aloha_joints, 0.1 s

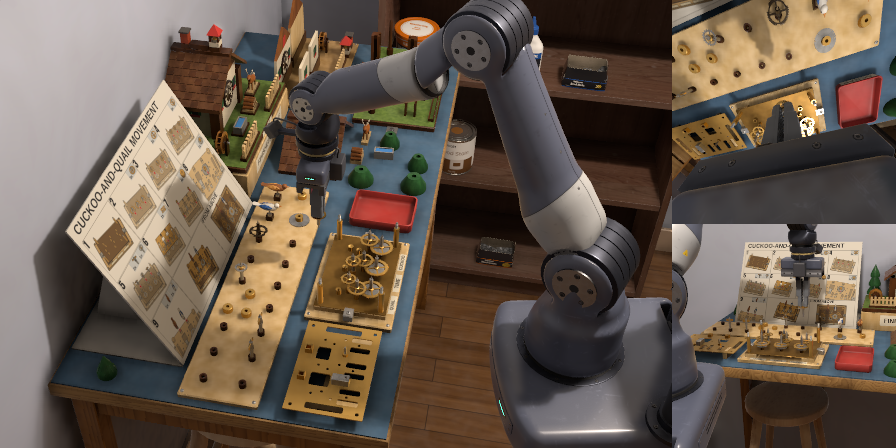R joints 36 38 83 0 59 -22, 445 -276 131, 0 0 -100, -24 -97 0, 5. Torso joints 532. Camera 461 956 1160, -3 -76 -65, -100 3 0
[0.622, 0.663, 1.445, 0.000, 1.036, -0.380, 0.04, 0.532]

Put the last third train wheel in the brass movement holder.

[0.682, 0.584, 1.581, -0.005, 0.983, -0.438, 0.00, 0.532]
